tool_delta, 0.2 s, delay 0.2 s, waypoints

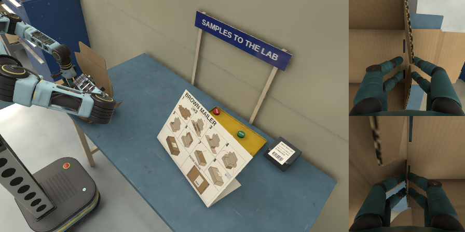R -314 905 898, 27 91 30, -74 0 67, 0, tips 18 -6 130, 19 6 130, -19 8 130, -19 -5 130. L -534 908 1039, 0 100 -1, -74 0 67, 15, tips 18 15 131, 19 -15 131, -19 -15 131, -19 17 131. Base. Camera 956, 4 73 68, 100 -6 0

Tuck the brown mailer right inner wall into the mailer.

R500500500500500500500t500516491i500475484m500475485r500524484 L500499500501500501487t500492500i500506500m500506500r500492500 B500500501
